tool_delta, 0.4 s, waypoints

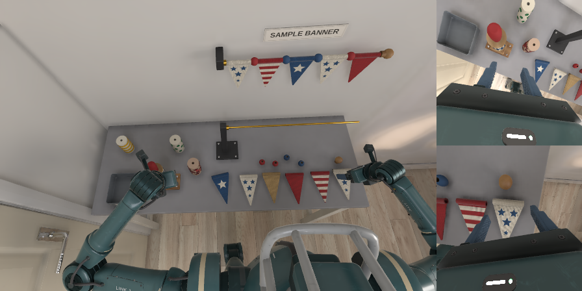R 485 937 299, -10 95 30, 95 0 32, 86. L -221 748 225, -7 94 35, 98 0 21, 52. Base. Camera 990, -5 91 42, 100 5 0

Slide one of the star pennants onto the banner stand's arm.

R504501543499500500500 L500500500 B500500500
